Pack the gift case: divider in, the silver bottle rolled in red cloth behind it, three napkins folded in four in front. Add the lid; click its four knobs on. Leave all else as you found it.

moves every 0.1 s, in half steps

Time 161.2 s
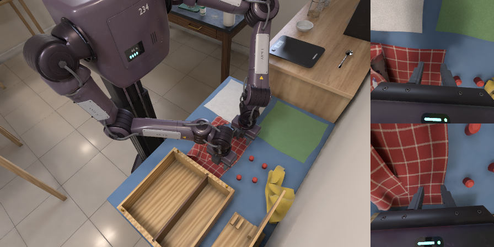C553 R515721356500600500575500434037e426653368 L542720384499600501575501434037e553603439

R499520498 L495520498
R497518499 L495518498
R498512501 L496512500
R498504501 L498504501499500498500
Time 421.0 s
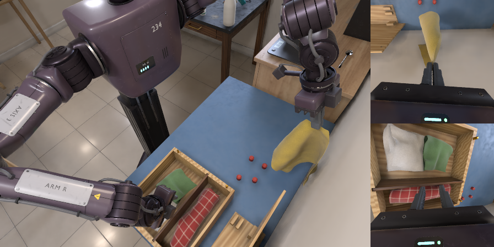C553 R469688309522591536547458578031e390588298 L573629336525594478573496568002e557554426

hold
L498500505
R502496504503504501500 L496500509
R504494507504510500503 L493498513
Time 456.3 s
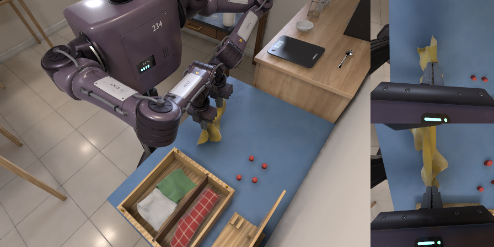C553 R501695387507600495582492444001e473599327 L519695415508600495583491445002e559616475

R505476459488510486500e498458492 L515476451490510485500e526486441
R505480454486510482500e495470491 L518480448488510481500e528482438
R507482453485510481500e498464496 L518482448488510481500e524482438
R506484456486510482500e500456504 L516482449488510481500e519482442
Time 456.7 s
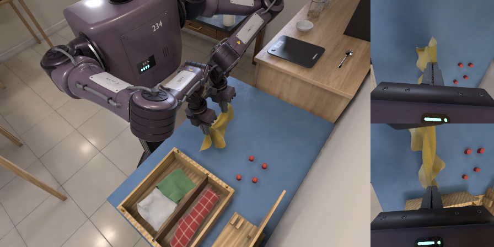C553 R503690377519597484576475439001e472590325 L524691403520597485576475440002e565612461

R506484461487510484500e502466504 L514484454487510484500e512482453
R503488471490508489500 L510488468491508487500e511486465
R501492481495504494500 L505490479495504491500e508494476
L502494490e503498489
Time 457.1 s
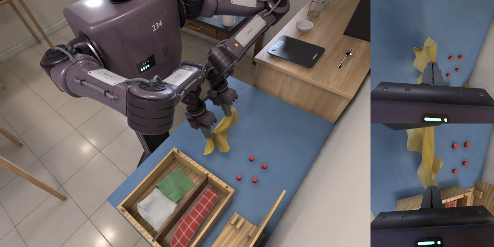C553 R504688371525594478571466438001e473585326 L526688397526594478571466438002e567610453

Le503498501
hold
hold
hold
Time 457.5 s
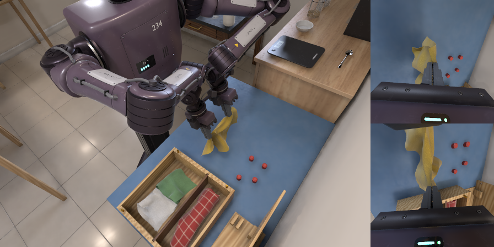C553 R504688371525594478571466438001e472584326 L526688397526594478571466438002e567609452

hold
hold
hold
hold
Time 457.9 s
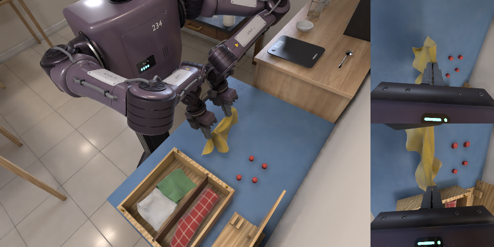C553 R504688371525594478571466438001e472585326 L526688397526594478571466438002e567609452

hold
hold
hold
hold
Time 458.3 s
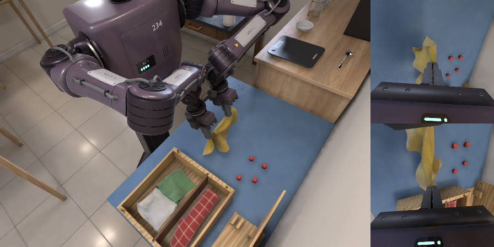C553 R504688371525594478571466438001e472585326 L526688397526594478571466438002e567609452

hold
hold
hold
R499496498504500498500 L498490496501500502500e503488496
R503492496509500495500 L502480495502500504500e506470495
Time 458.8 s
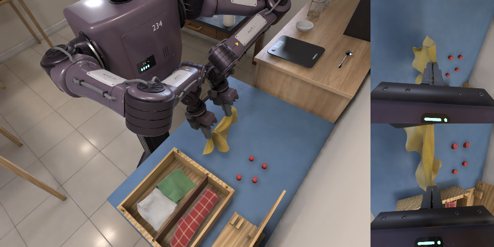C553 R504688371526594480571467437001e472584325 L527687396525594478571467438002e567608452

R506486495519500492500 L504466491505500506500e509454491
R511480494525498491500 L507454487508500507500e511444492
R514476493529496491500 L506446486509502509500e508442498
R514476493533496490500 L507444487508502511500e505440506
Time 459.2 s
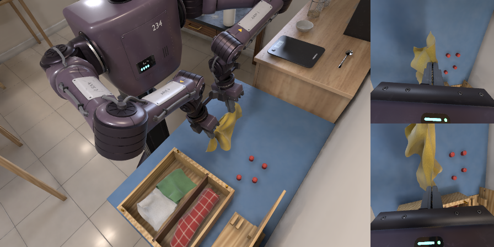C553 R507684369531595496570474433001e460583312 L529679394520596483572474436002e569597450

R516476496532498488500e414510439 L510444488508500511500e500436509
R518474500532498488500e423508452 L510444488510500511500e498436505
R523478501532496488500e429512460 L514446488509500509500e497440506
R527484504531494486500 L515452490506500508500e493454508
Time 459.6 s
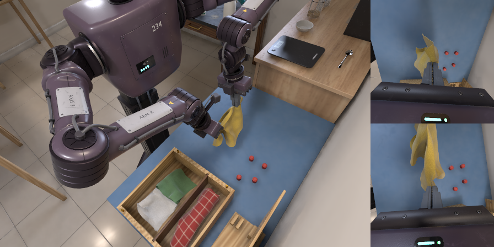C553 R513679369540589523570486430001e442585302 L532665391511599490574485435002e569583452

R532480506528494485500 L517452489506500508500e493458508
R533482507528494485500 L518452491508500507500e494460505
R533482507530494484500 L519452490508500507500e492454506
R532482506530494484500 L518452491506500508500e488456504
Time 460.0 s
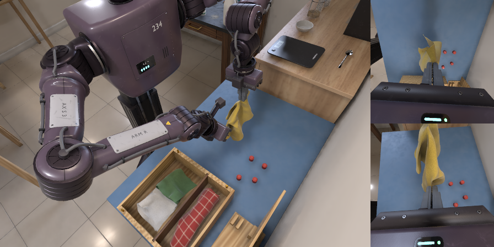C553 R521675370548576543572493431001e433591298 L537655388505600495575493434002e567573454

R530482505529494487500 L516452492506500508500e488458502
R526484507528494488500 L514456493506500508500e487462498
R518490504519496490500 L510466493505500504500e491474491
R510494502511498494500 L507478496504500503500e495482494
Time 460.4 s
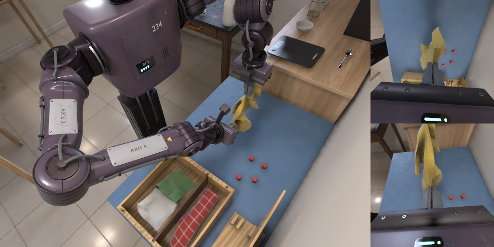C553 R526671371552563557574498433001e429597297 L539647387501600499575499434002e565565455

R503498501505498497500 L502488499e497490495
Le499496498
R496504500499500503500
R496504500
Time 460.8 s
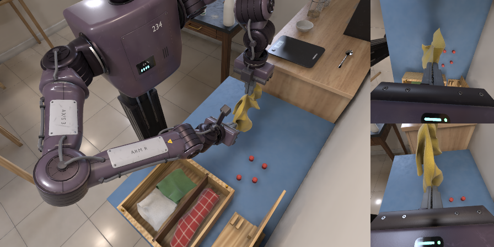C553 R527671371553561559575499434001e429597297 L540646386500600500575500434002e564564455

L498496501
hold
R498498501500500500500
hold
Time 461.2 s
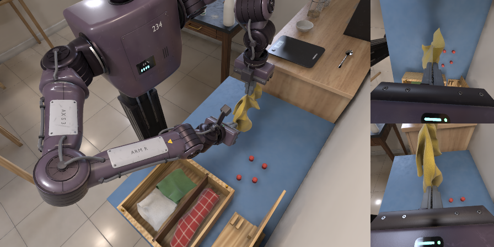C553 R528670371553560559575499434001e429598297 L540646386500600500575500434002e564564455

hold
hold
R498498501500500500500
hold
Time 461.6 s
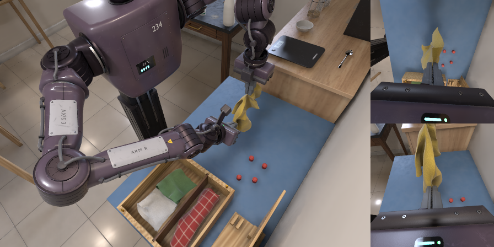C553 R528670371553560559575499434001e429598297 L540646386500600500575500434002e564564455

hold
hold
R496500500500500500534
hold
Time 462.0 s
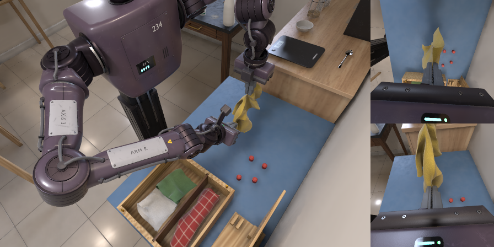C553 R527670371553560559575499434001e429598297 L540646386500600500575500434002e564564455

hold
R498500501
hold
hold
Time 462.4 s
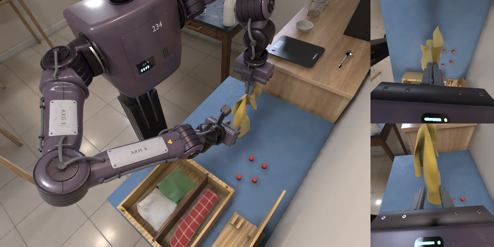C553 R527670371553560559575499434035e429598297 L540646386500600500575500434002e564564455

hold
hold
R495498498
R486498491499500503500
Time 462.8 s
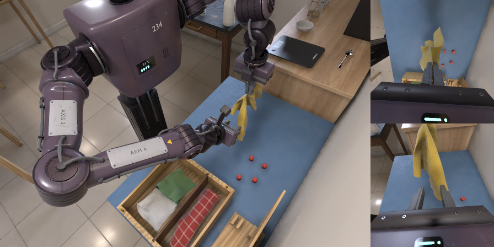C553 R527670371553561559575499434035e428598297 L540646386500600500575500434002e564564455

R476496483501500502504
R467490472505500497500 L496498502500504500500
R464484467507500496507 L496498502500510500500e495486498
R472488472507500496500 L497498499500518500500e491478496
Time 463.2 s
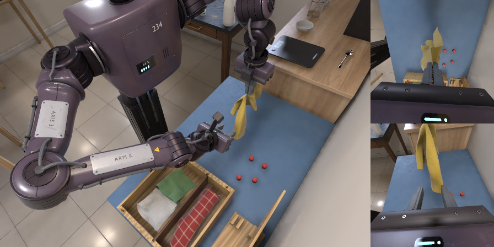C553 R521668364554558561575500434042e420597295 L540646386500600500571500430002e563563455

R482494482504500495505 L498498501500526500500e490476498
R489500488504500495500 L498498501500530500500e489474497
R493502490505500497500 L499496503499532498500e489476497
R494504492505500497500 L499496503499532498500
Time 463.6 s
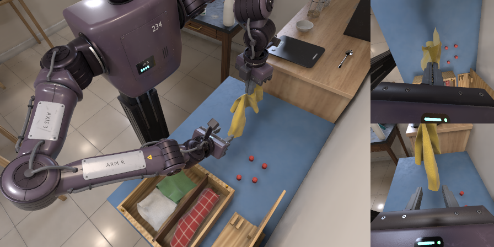C553 R519668362555554563575501434044e414597295 L540645386500600500555500417002e561557455

R494502492506500495504 L498498501500532500500
R492502493506500495500 L498498501500534500500
R494502492504500495500 L498498501500534500500
R494502492504500495500 L499498503500532500500e496492497
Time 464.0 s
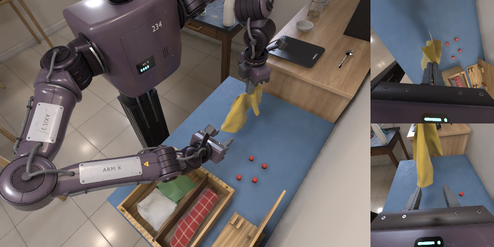C553 R517669359557549566575501434048e412599295 L540645386500600500529500404002e561557455

R493502490504500495504 L499498503500532500500
R493502490504500495500 L496496502500532500500
R492502493504500495500 L496496502500532500500
R492502493504502495500 L498496501499534498500
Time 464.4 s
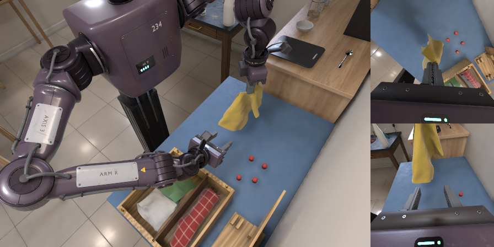C553 R516670357559545567575501434052e409601296 L540645387500600500504500400002e560556456

R494502492506502495504 L498498501500534500500
R494502492506500495500 L498498501500532500500
R494502492504500495500 L499498503500532500500
R494502492504500495500 L499498503500532500500e495492498
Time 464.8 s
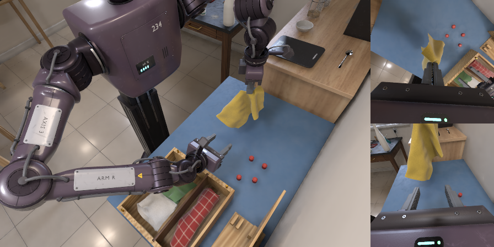C553 R515671355561540569575501433056e407602296 L540645387500600500479500402002e560556456

R492502493504500495503 L498498501500532500500
R494502492504500495500 L498496501499534498500
R495500494504500495500 L498496501500530500500
R496500497 L499498503500516500500
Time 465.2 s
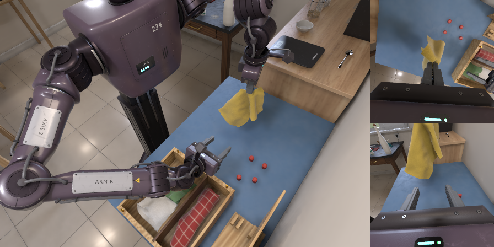C553 R514671353562536570575500433059e405604296 L540644386500600500458500409002e559554456

hold
hold
L496498502500500500500
L496498502
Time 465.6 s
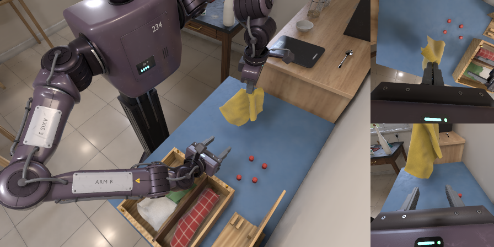C553 R514671353562535570575500433059e405604296 L540644387500600500456500410002e559554456

hold
L498500501500510500500
R497500499502500499500 L499500503500524500500
R497500499504500498500 L499498503500530500500
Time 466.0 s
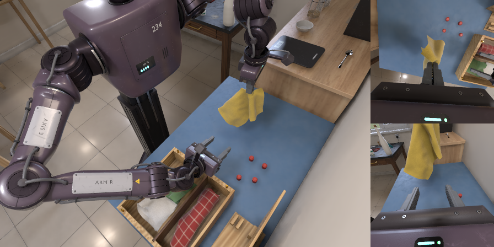C553 R514671353562535570575501434059e404604296 L540644387500600500446500416002e559554456

R497500499503500496500 L498498501500532500500
R497500499503500496500 L498498501500534500500e497492495
R497500499504500498500 L498500501500534500500
R498500501504500498500 L498498501499532498500
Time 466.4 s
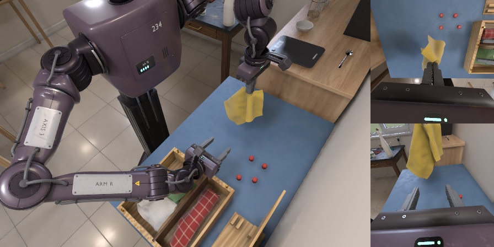C553 R514672353563532571575501434059e404605297 L540644386500600500426500432002e559553456

R498500501503500496500 L498498501499532498500
L497498504500534500500
R498500501502500499500 L497500504500534500500
R496500502504500498500 L498500501500532500500
